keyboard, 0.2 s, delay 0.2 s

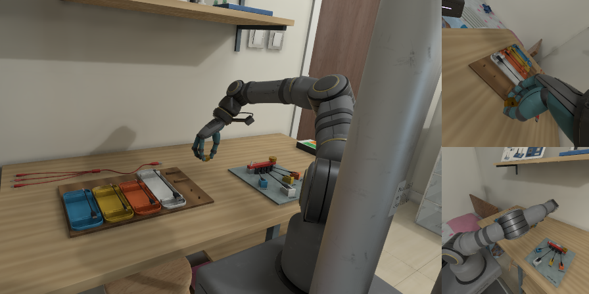R -15 328 833, -1 100 0, -84 -1 -54, 18, tips 13 23 104, 21 53 105, 5 55 105. Base. Camera 409, 3 33 94, 100 -9 0

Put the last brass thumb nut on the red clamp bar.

> d39 w17 q3 x15
